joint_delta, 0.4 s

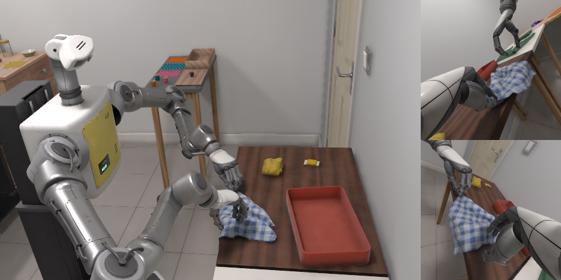R joints 54 59 -72 137 33 -58 55, 517 -81 858, 7 6 -100, 72 69 9, 44, tips 14 21 134, 25 81 135, 7 80 135, -11 81 131. L joints 23 67 -60 132 0 -28 57, 501 149 815, 30 -29 -91, -64 64 -42, 0, tips 18 -47 135, 23 -56 136, 6 -52 135, -11 -51 132. Torso joints 650. Base. Camera 670 -1062 1681, -17 86 -47, 99 15 -8

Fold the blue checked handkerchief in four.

R500500500500500500500501t500500500m500500500 L535543479495552528488500t502479491i498515494m500506497r500500500 B500500500
